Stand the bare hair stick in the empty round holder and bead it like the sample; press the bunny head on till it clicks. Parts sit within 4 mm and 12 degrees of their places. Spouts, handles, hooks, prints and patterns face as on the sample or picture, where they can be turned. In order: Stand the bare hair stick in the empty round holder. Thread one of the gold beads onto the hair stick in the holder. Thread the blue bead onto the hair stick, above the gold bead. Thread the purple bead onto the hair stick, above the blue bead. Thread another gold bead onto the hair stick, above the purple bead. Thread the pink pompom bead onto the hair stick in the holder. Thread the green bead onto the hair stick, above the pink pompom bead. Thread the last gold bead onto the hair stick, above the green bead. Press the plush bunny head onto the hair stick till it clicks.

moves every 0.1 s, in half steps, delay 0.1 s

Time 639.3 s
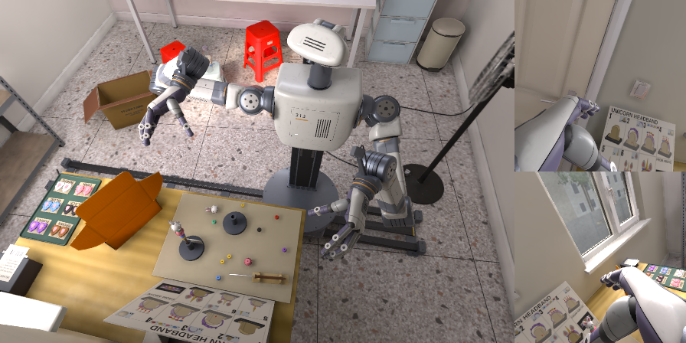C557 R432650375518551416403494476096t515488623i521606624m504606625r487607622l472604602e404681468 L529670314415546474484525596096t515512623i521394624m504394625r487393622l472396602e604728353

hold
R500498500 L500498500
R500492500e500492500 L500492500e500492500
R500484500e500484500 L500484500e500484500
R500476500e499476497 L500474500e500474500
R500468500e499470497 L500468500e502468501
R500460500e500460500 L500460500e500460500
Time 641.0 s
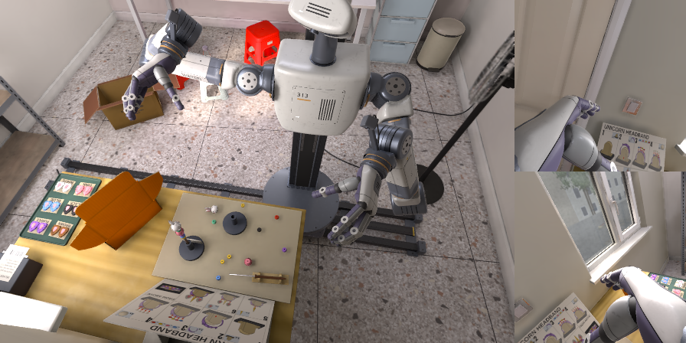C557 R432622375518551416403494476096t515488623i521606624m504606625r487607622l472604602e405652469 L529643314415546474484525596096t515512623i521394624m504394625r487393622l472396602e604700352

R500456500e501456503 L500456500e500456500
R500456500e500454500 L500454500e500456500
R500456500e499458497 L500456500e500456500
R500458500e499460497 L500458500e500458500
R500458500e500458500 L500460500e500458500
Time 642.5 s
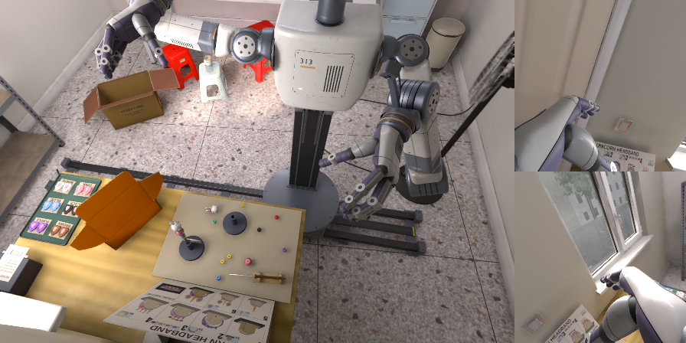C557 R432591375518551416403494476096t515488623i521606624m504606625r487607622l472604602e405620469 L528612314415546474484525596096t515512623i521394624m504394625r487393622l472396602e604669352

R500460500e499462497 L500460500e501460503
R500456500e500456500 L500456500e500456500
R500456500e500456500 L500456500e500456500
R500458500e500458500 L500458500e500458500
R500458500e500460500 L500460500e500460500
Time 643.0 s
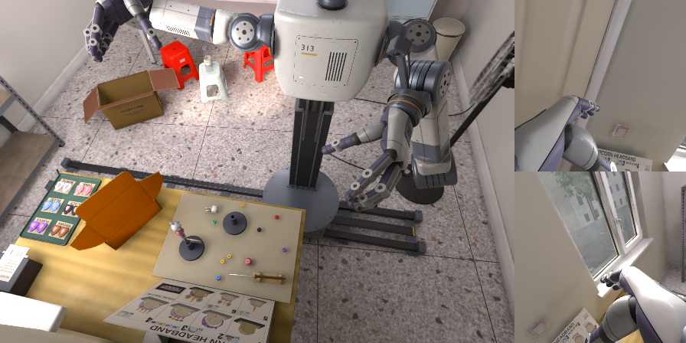C557 R432581375518551416403494476096t515488623i521606624m504606625r487607622l472604602e405610469 L528601314415546474484525596096t515512623i521394624m504394625r487393622l472396602e604659352

R500460500e498462499 L500462500e502462501
R500462500e498462499 L500460500e502460501
R500462500e497464494 L500462500e503460504
R500466500e495472488 L500466500e503464506
R500476500e497480489 L500476500e502474505
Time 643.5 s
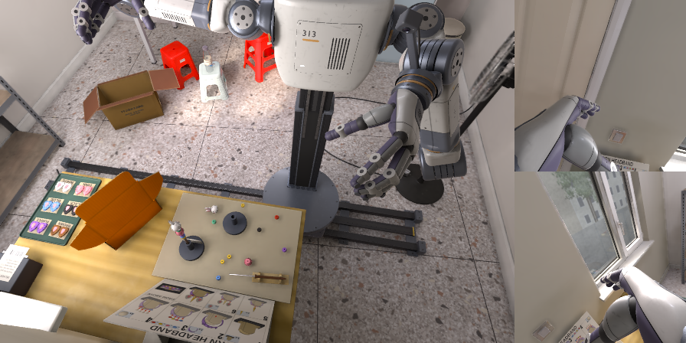C557 R432571375518551416403494476096t515488623i521606624m504606625r487607622l472604602e404601468 L528591314415546474484525596096t515512623i521394624m504394625r487393622l472396602e604649352

R500486500e498488495 L500486500e501486503
hold
hold
hold
R500498500 B500505504
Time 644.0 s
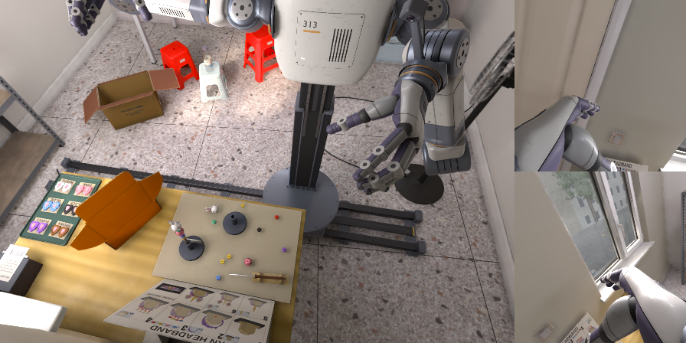C557 R432569375518551416403494476096t515488623i521606624m504606625r487607622l472604602e404600467 L529589314415546474484525596096t515512623i521394624m504394625r487393622l472396602e604647353

L500498500 B500517517
B500532532
B501541541
B503540539
B503528527
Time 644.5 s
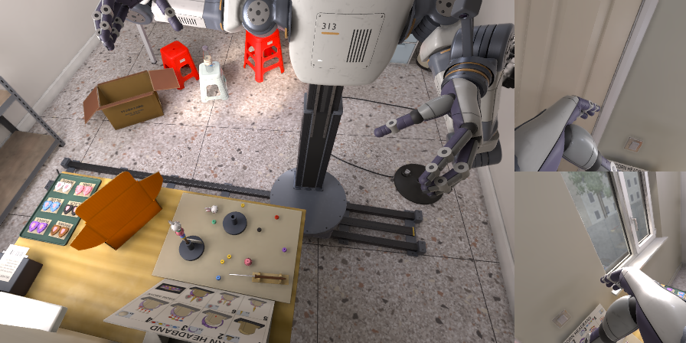C557 R457568361526551418406493465096t515488623i521606624m504606625r487607622l472604602e419600449 L559589310418546465474525593096t515512623i521394624m504394625r487393622l472396602e630647356

hold
hold
hold
hold
hold
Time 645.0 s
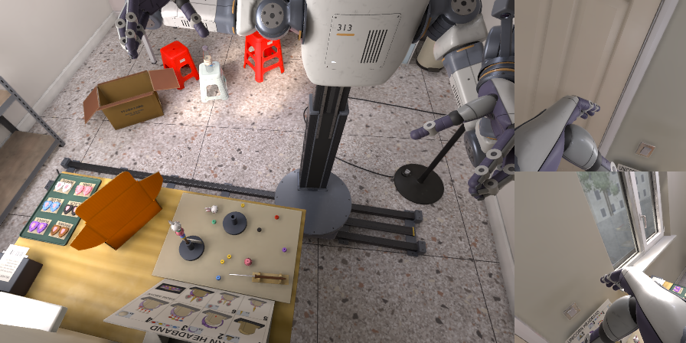C557 R457569360528551419407494464096t515488623i521606624m504606625r487607622l472604602e421600446 L560588311420547464473525593096t515512623i521394624m504394625r487393622l472396602e634647357

hold
hold
hold
hold
hold
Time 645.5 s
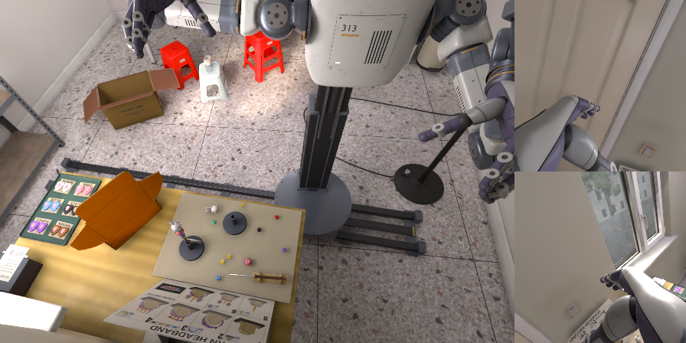C557 R461568358528551419407494464096t515488623i521606624m504606625r487607622l472604602e422599446 L564589310419546464472525593096t515512623i521394624m504394625r487393622l472396602e634647357

hold
hold
Ri498500500m500487500r500495501
Ri496500500m500461491r500472499l501485506
Ri495500500m501444468r501440477l505454502
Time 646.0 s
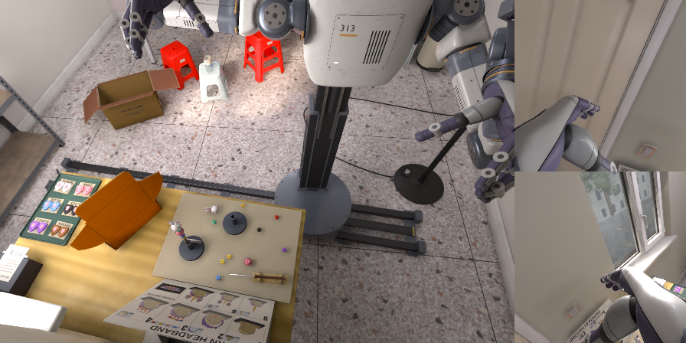C557 R462568358528551419407493464095t515488623i519606624m504590624r487598623l472601604e422599446 L565589310419546464472524593096t515512623i521394624m504394625r487393622l472396602e634647357

Rm502453454r502441452l507437478
Ri498500500m502477460r505466447l506453454
Rm501494479r503492468l504481457
Rm501499493r500500492l500500479
Rr500500498l500501493
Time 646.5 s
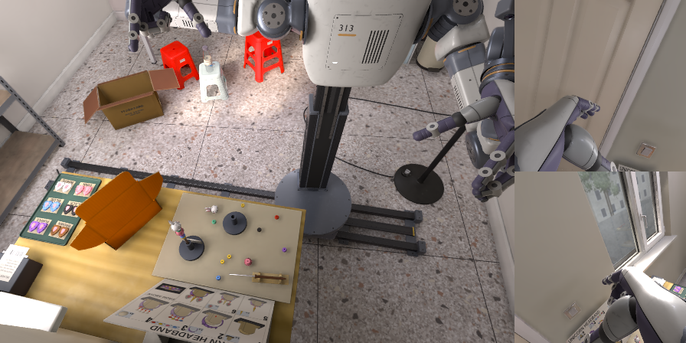C557 R461568358528551419407494464072t515488623i516605624m506544575r491540569l478539562e421599446 L564589310419546464472525593096t515512623i521394624m504394625r487393622l472396602e634647357

R499506497502498501500t500509501i500491501m500500499r499500498
R499522490504492500500t500512501i500489501l501500498
R501544478506486501500t500513501i500487500
R502566467511480501500t500510497i499487491
R507584458512476502500t500511490i500486484
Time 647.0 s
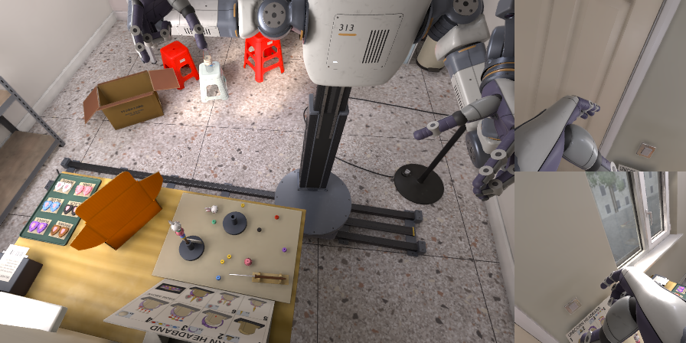C557 R461576355534555424410495456049t515502624i515589623m506544574r490540567l479539560e421610438 L564589310419546464472525593096t515512623i521394624m504394625r487393622l472396602e634647357

R509596455513474505500t501513483i501488484
R512604457513474505500t500510486i501490491
R513608459512476507500t500511491i501490497
R516608463511476506500t501511497i502488500
R516606463509476505500t502510499i501495500e533590506
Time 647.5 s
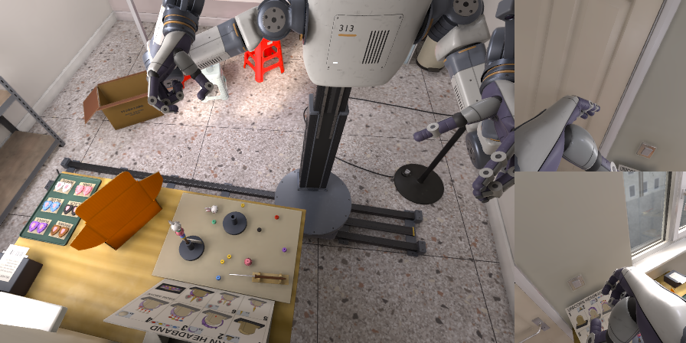C557 R465601345547564439422497437021t516521607i517569608m506544574r490540567l479539560e427639426 L564589310419546464472525593096t515512623i521394624m504394625r487393622l472396602e634647357

R516610463509476505500t501509499i500495500e534580516
R517610461508478507500i500497500e534570521
R520610463508480507500t499498500i500497499r500500499
R521608466508480507500t500499499i502492497m500500498r500501498l500500498
R522610469505480507500t500501500i500499500m499500500r500500499l500499500
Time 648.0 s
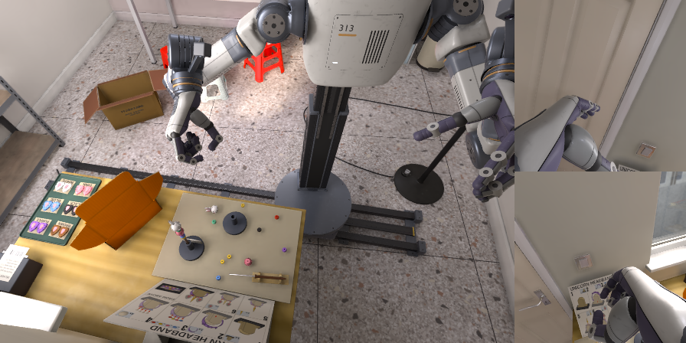C557 R469629336554570453436498423012t517527606i518563607m506544574r490540566l479539559e435656431 L564589310419546464472525593096t515512623i521394624m504394625r487393622l472396602e634647357

R520608468505480507500m500500501l500500501
R523610467505480507500t501505498i500498499m500500499r500500499l501500500
R523610467506480506500t501501500i500501500m501500500r500500501l501500500
R522610469503482506500
R523608469503484506500t500499501m500500501r500500501
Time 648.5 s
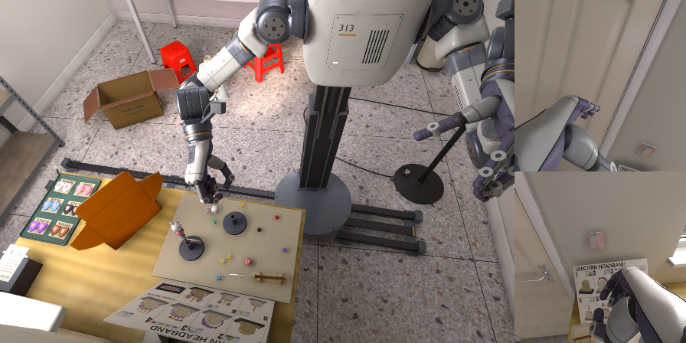C557 R475659328557576467451499413008t518531606i518563607m507543574r490540566l479539559e442666435 L564589310419546464472525593096t515512623i521394624m504394625r487393622l472396602e634647357

R523610469503484506500
R525610470503482506500
R524610472502482505500
R524610472502484505500
R522608471502486505500
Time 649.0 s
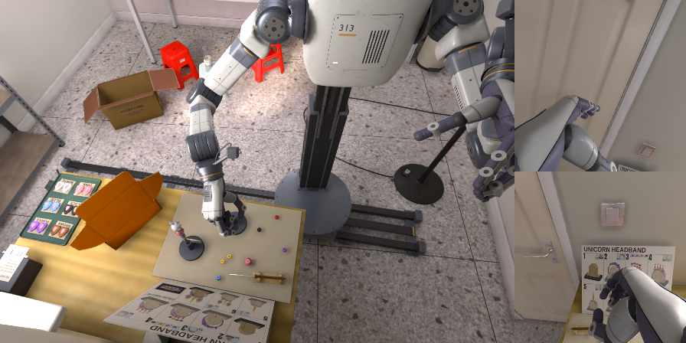C557 R481683322557579477464499407008t518530606i518563607m506543574r490540566l479539559e448672434 L564589310419546464472525593096t515512623i521394624m504394625r487393622l472396602e634647357

R525610470503484506500
R526610473502484505500
R526610473502486505500
R526612473502486505500
R524612472502486505500
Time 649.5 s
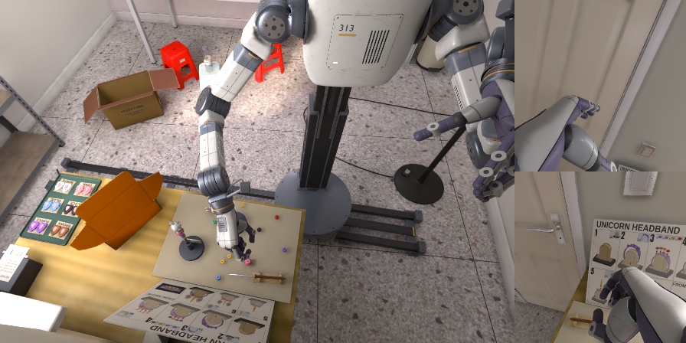C557 R487711315556582486477499403008t518530606i518563607m506543574r490540566l479539559e455677428 L564589310419546464472525593096t515512623i521394624m504394625r487393622l472396602e634647357

R523612474502486505500
R523610474502488505500
R522604476502488505500
R518596480500490504500
R513580484500492504500
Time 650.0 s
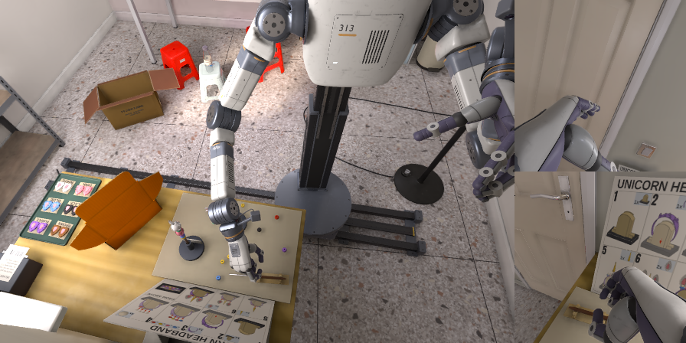C557 R493739309554584494488500401008t518530606i518563607m506543574r490540566l479539559e464680417 L564589310419546464472525593096t515512623i521394624m504394625r487393622l472396602e634647357

R507562490500494504500
R503538495
R501520498
R500506500
hold
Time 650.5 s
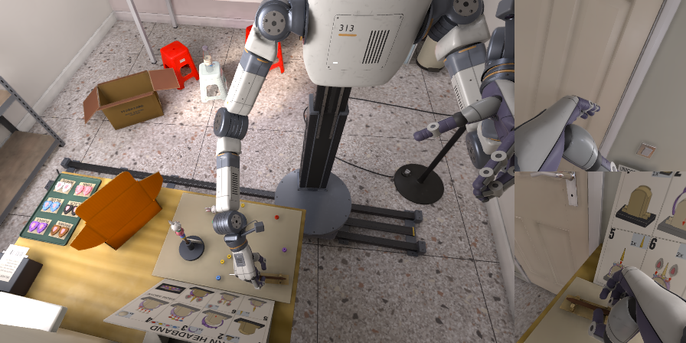C557 R494746308553585495490500400008t518530606i518563607m506543574r490540566l479539559e469681413 L564589310419546464472525593096t515512623i521394624m504394625r487393622l472396602e634647357

hold
R500510500
R501522498
R501528494
R499528493
R499524493
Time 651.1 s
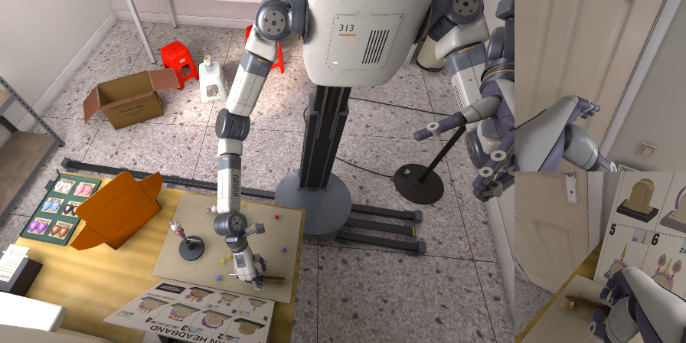C557 R494750308553585495490500400008t518530606i518563607m506543574r490540566l479539559e471681410 L564589310419546464472525593096t515512623i521394624m504394625r487393622l472396602e634647357

R499522497
R501516498
R498510499
hold
Rm500500501
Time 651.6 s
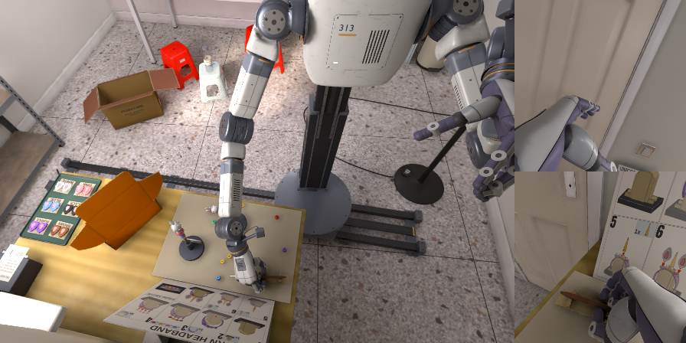C557 R493754307553585495490500400008t518530606i518563607m506543573r490540566l479539559e473681408 L564589310419546464472525593096t515512623i521394624m504394625r487393622l472396602e634647357

hold
Rm500500502
hold
Rt500505500i500496500m500500501
hold
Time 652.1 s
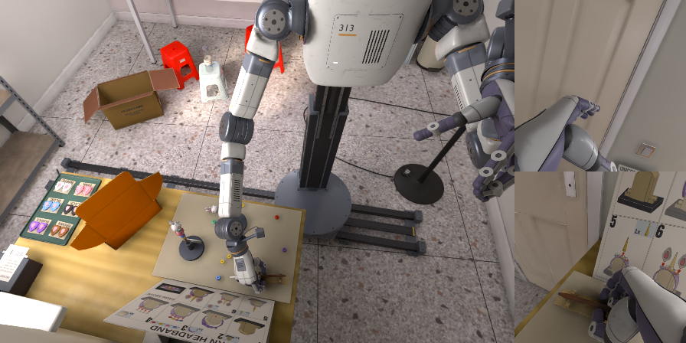C557 R493754307553585495490500400008t518531606i518563607m506543574r490540566l479539559e473681408 L564589310419546464472525593096t515512623i521394624m504394625r487393622l472396602e634647357

Ri500495500
Ri501495500
Rt500497500i501495500
Ri501495500
Ri500495500
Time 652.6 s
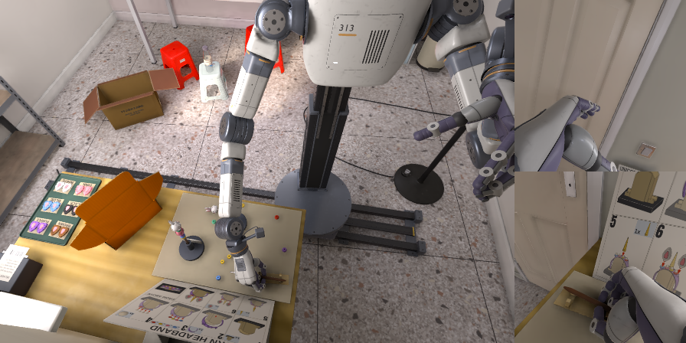C557 R493754307553585495490500400002t518533606i519556608m506543574r490540566l479539559e473681408 L564589310419546464472525593096t515512623i521394624m504394625r487393622l472396602e634647357

Rt499500500i499500500
Rt500504499i500499499m500500499r500500499l500501499
Rt500505498i500498498m500500497r500500497l500500497
Ri501497498
R502496501t500504499i501496499m500500497r500500497l501500497
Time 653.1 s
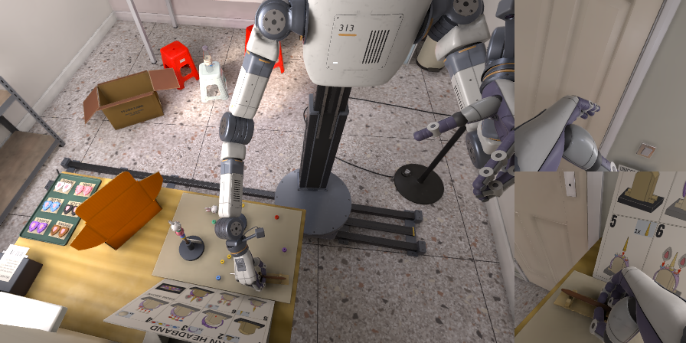C557 R493754307553585495490500400000t518534606i519554607m507544572r490540564l479539558e474681408 L564589310419546464472525593096t515512623i521394624m504394625r487393622l472396602e634647357

R500490500t500502499i500497499m500500497r500500497
R500482500m500500497l500501498
R499476502501498503500i500498499r500501498
R497474505501496507500t500501500
R494474511501494514500
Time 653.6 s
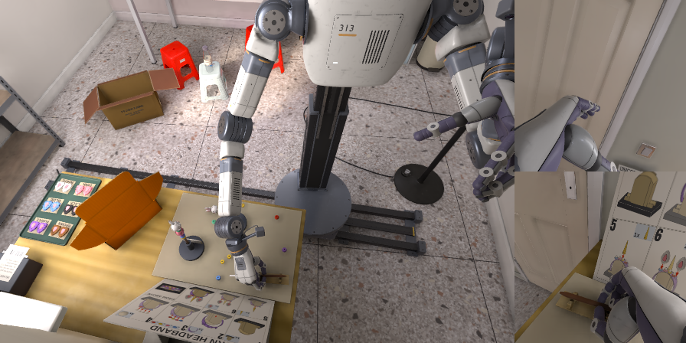C557 R493751307552586495491500400000t517535606i519554608m507544568r490540561l479540555e471681410 L564589310419546464472525593096t515512623i521394624m504394625r487393622l472396602e634647357

R490472519501492523500r500501500
R486468526502490530500
R484466534501488537500
R481466540501486539500i501497498
R480466541500486538500t501503499i501496498m500500499r500500499
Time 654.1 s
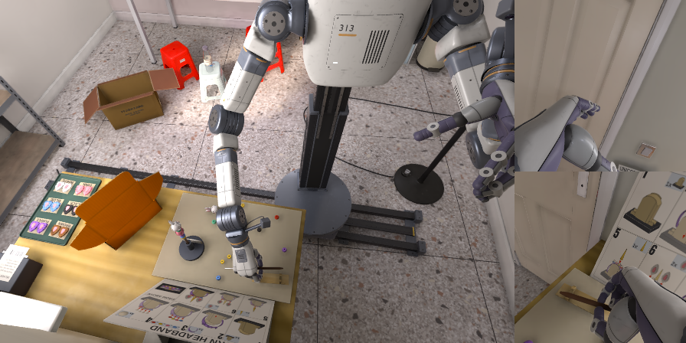C557 R490744313530595499499500400000t517534606i519554608m507544568r490541560l479540555e462679418 L564589310419546464472525593096t515512623i521394624m504394625r487393622l472396602e634647357

R479464543500486538500t501504498i501495497l500501499
R480468546499486540500m500501498r500501498
R477468547497486539500m500501498l500501498
R477470547495486538500r499501498
R476468548495484538500i501496498m500500499
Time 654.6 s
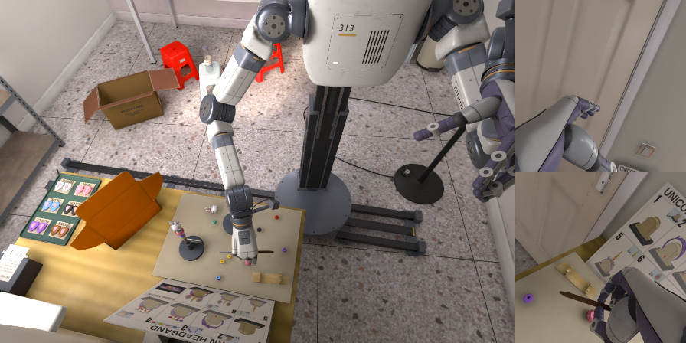C557 R483736324497600499511500401000t518535606i519553608m507545566r490542559l478541553e455677428 L564589310419546464472525593096t515512623i521394624m504394625r487393622l472396602e634647357

R477470547495486538500
R476470548494486540500
R476472548492486539500
R476472548492486539500
R476474548491486538500
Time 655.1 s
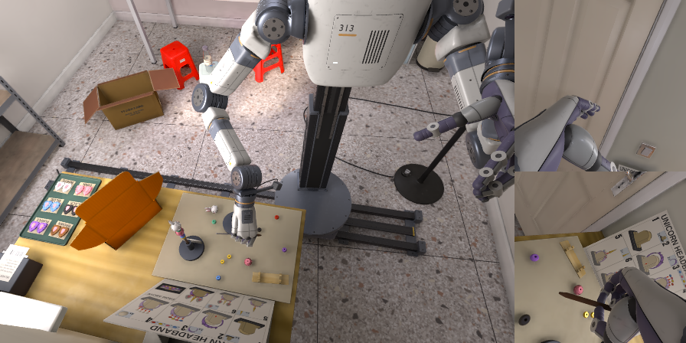C557 R476728336465593491523500403000t518535606i519553608m507545565r490542558l478541552e449673438 L564589310419546464472525593096t515512623i521394624m504394625r487393622l472396602e634647357

R476474548491486538500
R477476547489486537500
R477478547488486539500
R477482547486486538500t500503499i500497498
R478484545485486535500t500502500m500500501r500500501l501500501
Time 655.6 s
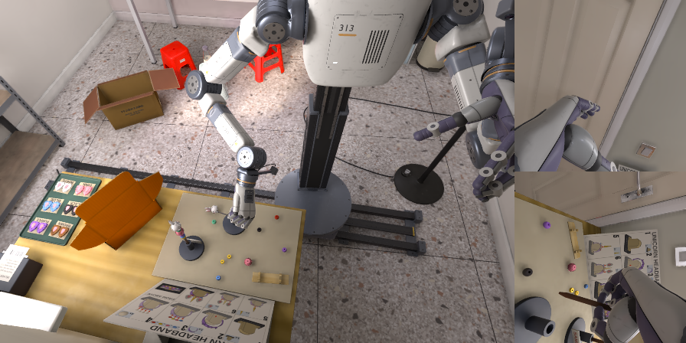C557 R469721347439576477535500406000t518535606i519553608m507545565r490542558l478541552e445667450 L564589310419546464472525593096t515512623i521394624m504394625r487393622l472396602e634647357

R479488539486488534500m500499502r500499502l501499502e488478539
R483494532488490530500
R488502523489492524500t501503499m500500502
R492508514493494517500
R496512507495496509500
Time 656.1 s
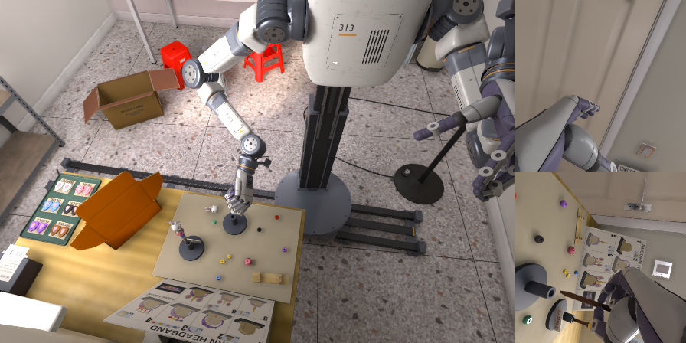C557 R464718355425556464543500410000t518534607i519553608m507544567r490541560l479540554e443664458 L564589310419546464472525593096t515512623i521394624m504394625r487393622l472396602e634647357

R499512502
R500512500
R500510500
hold
hold
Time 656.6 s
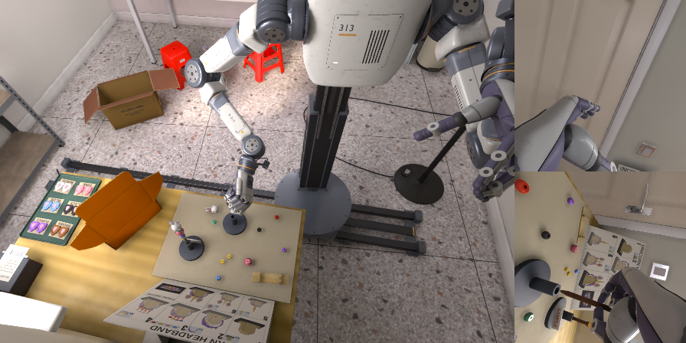C557 R464721355424553462544500410000t518534607i519553608m507544568r490541560l479540554e444665458 L564589310419546464472525593096t515512623i521394624m504394625r487393622l472396602e634647357

hold
R500500500499500502500
R500502500496500507500
R501506498494500511500
R503508499494500511500
R501508498493500508500
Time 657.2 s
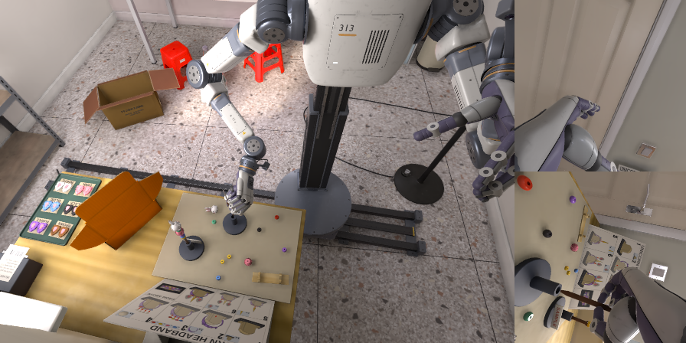C557 R464722355422549461544500410000t518534607i519553608m507544568r490541560l479540554e447667459 L564589310419546464472525593096t515512623i521394624m504394625r487393622l472396602e634647357

R500510500
R500514500
R500512500
R500512500
R500512500
